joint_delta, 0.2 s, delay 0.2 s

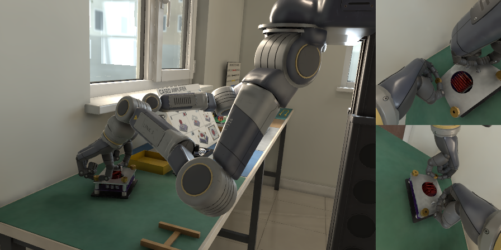R joints 3 60 -71 55 74 -48 -29, 554 126 38, 3 10 -99, 35 93 10, 0, tips 17 40 104, 20 51 106, 7 45 63, -10 43 56, -22 42 51. L joints 51 39 -71 94 16 -75 36, 543 234 43, 0 0 -100, -98 -18 0, 4, tips 18 -32 107, 19 -57 109, 7 -44 70, -9 -41 62, -21 -40 56. Torso joints 536. Base. Camera 6 882 386, 38 -90 -21, -92 -40 5

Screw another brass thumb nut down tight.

R495492497486501505489500t501506499i501494498m500500500r500500501l500500501 L497503502496502500500496t497491496i502508496m500500500r500500500l500500500 T499 B500500500
